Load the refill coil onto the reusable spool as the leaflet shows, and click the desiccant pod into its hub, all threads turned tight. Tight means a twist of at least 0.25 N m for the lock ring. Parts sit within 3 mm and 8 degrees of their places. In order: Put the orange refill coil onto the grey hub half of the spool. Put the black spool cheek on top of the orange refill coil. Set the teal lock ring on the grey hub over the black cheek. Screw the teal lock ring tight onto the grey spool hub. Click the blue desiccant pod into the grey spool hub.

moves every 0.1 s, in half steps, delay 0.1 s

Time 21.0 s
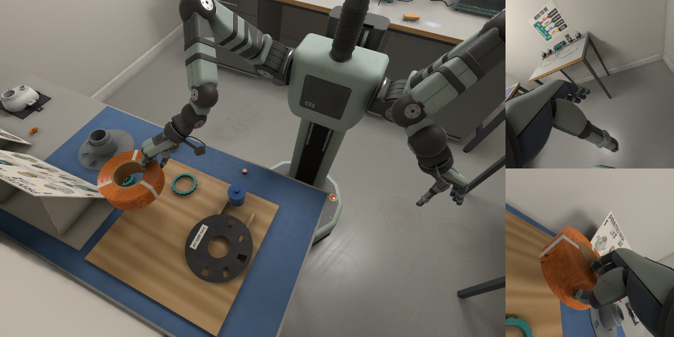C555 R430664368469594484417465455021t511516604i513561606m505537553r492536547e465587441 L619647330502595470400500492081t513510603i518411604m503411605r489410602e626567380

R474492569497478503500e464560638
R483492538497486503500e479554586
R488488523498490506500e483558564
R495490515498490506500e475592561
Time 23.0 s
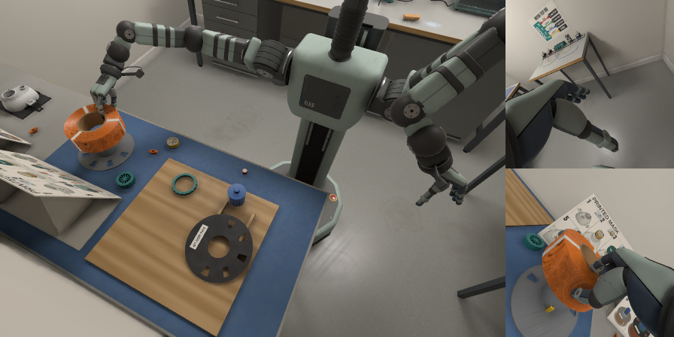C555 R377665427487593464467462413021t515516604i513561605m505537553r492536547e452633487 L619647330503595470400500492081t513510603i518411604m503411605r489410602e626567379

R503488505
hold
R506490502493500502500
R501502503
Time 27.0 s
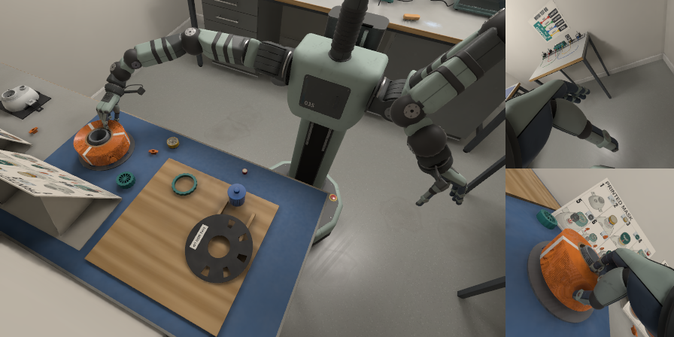C555 R373687429488592463469461413021t511516604i512561605m505537553r492536547e451636486 L619647330503595470400500492081t513510603i518411604m503411605r489410602e626567379

Rt499500500i500499500
Rt500499500i500501500
hold
Ri500502500
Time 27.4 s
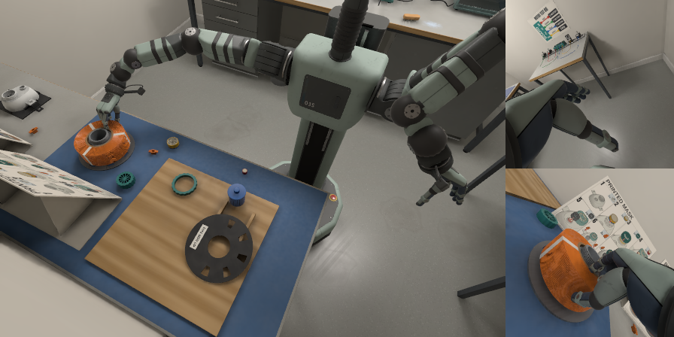C555 R373687429488593464469462413025t511512604i512561605m505537553r492536547e451636486 L619647330503595470400500492081t513510603i518411604m503411605r489410602e626567379

Rt500501500i500503500
Rt500497499i500505500
Rt501496500i501505500m500499504r500499504
Rt501498500m500499506r500498505
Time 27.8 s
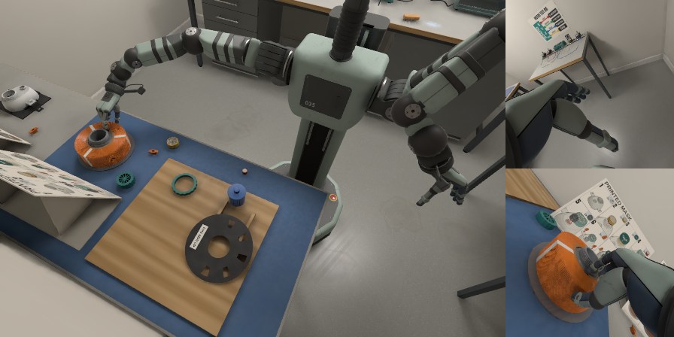C555 R373686429487592463469461413027t511512604i512565605m505537553r492536547e451636486 L619647330502595470400500492081t513510603i518411604m503411605r489410602e626567379

Rt501501501i501500500m500499506r500498506
Rt501502501m500500505r500499505
Rm500500504r500499503
hold
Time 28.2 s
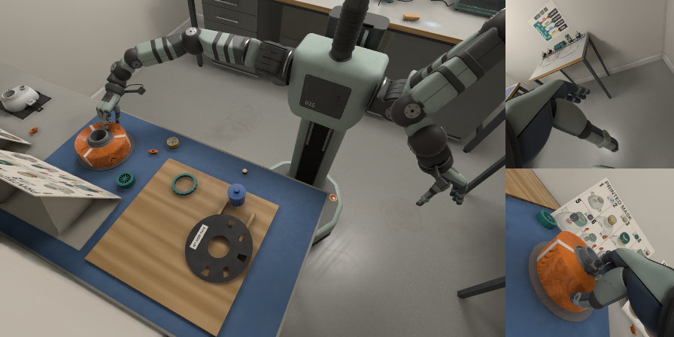C555 R373687429487592463469461413027t512511605i513566605m505536560r492534554e451636486 L619647330503595470400500492081t513510603i518411604m503411605r489410602e626567379

Rr500500501
R502490501
R502480501
R504464501
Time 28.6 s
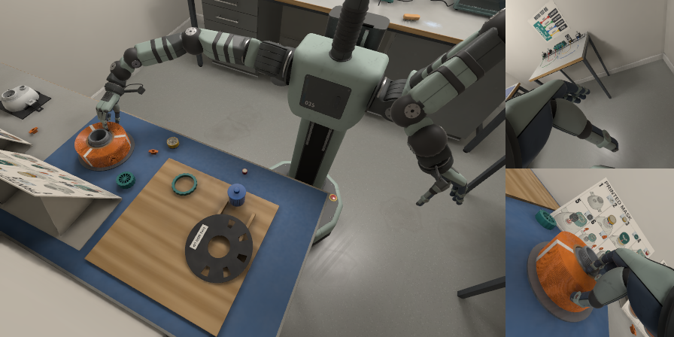C555 R373686429488592463469461413027t512512605i513566605m505536562r492534555e451636486 L619647330503595470400500492081t513510603i518411604m503411605r489410602e626567379

R504452501
R504456501t500501500
hold
R504492501
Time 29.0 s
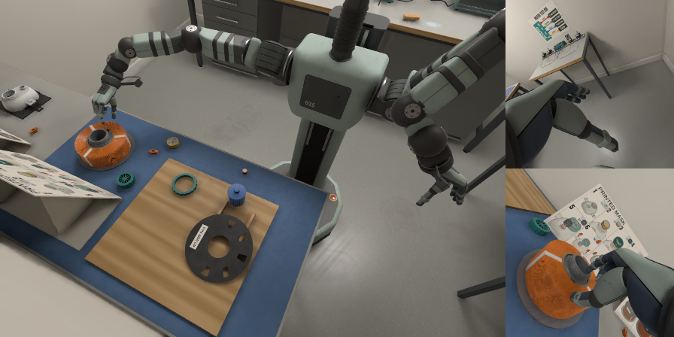C555 R373677429487592463469461413027t512512605i513566605m505536562r492534555e451634485 L619647330502595470400500492081t513510603i518411604m503411605r489410602e626567379

hold
hold
R537498470501506496500t500497500i499504500
R573498440503512492500t500493500i499507500
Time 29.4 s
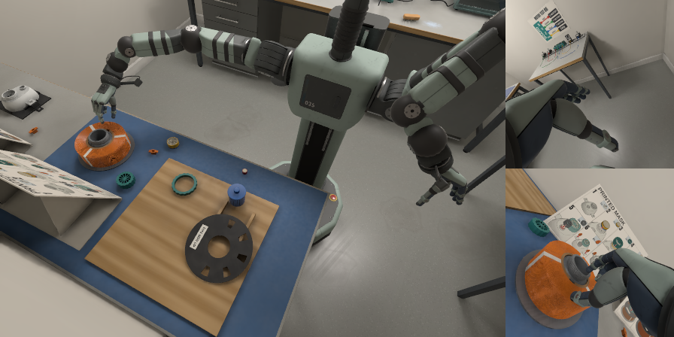C555 R373678428488592464468462414026t512513605i513566605m505536562r492534555e451634485 L619647330503595470400500492081t513510603i518411604m503411605r489410602e626567379

R586492434503514492500t501490500i500510500
R585492436503514491500t500488500i500511500
R584494433503514491500t500488500i500511500
R582496433503514491500t500488499i500511499
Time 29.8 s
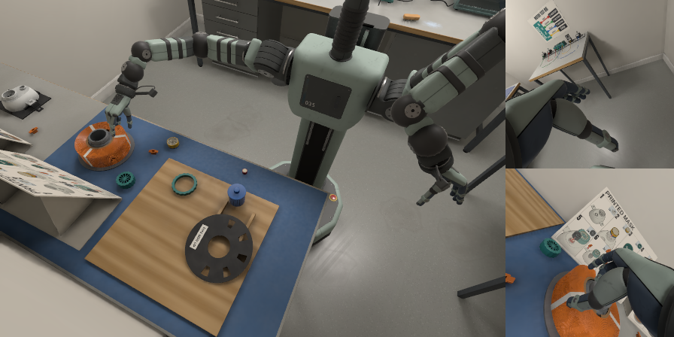C555 R391677413491594467456466417043t513502605i512578606m505536562r492534555e456645494 L619647331502595470400500492081t513510603i518411604m503411605r489410602e626567379

R582496433501514490500i500508499
R584496433501514490500
R583496435501514490500
R581494435501514490500t500499500
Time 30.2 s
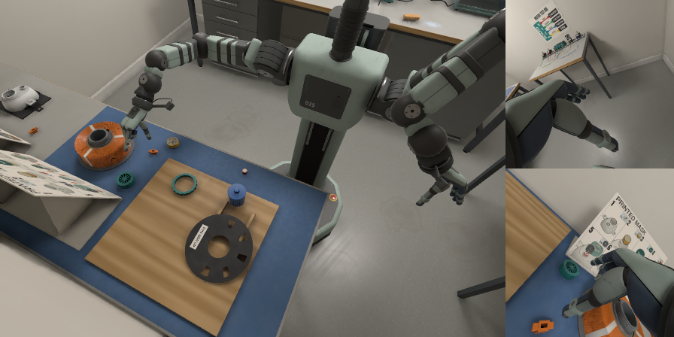C555 R409677398494595469444471422057t513492604i512587605m505536562r492534555e456645494 L619647330503595470400500492081t513510603i518411604m503411605r489410602e626567379

R581496435503514491500
R581496435503514491500
R583496435501516490500
R583496435501516490500
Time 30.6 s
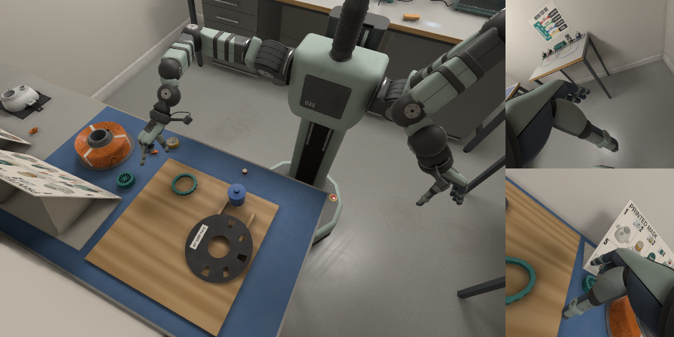C555 R427676383498596472434477428058t512491604i512586605m505536562r492534555e451633485 L619647330503595470400500492081t513510603i518411604m503411605r489410602e626567379

R581494435501516490500
R579494436501516490500
R581494435501514490500
R581496435503514491500e523442375
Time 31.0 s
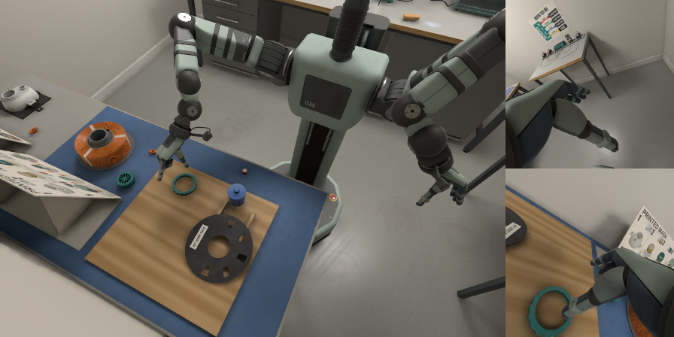C555 R444676368502596473425483436058t512491604i512586605m505536562r492534555e449614464 L619647330503595470400500492081t513510603i518411604m503411605r489410602e626567379

R581494435503516491500e536450375
R581494435502516488500
R581494435501516490500
R579496434501516490500
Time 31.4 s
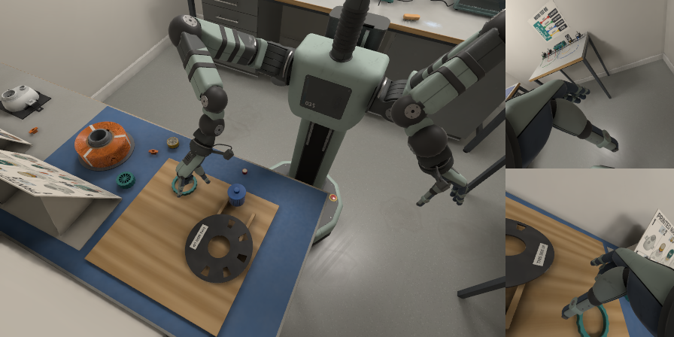C555 R462675353507596474417491445058t512491604i512586605m505536562r492534555e456602437 L619647330502595470400500492081t513510603i518411604m503411605r489410602e626567380

R579496434501516490500
R581494435501514490500
R581496435503514491500e571506416
R579496434503516491500
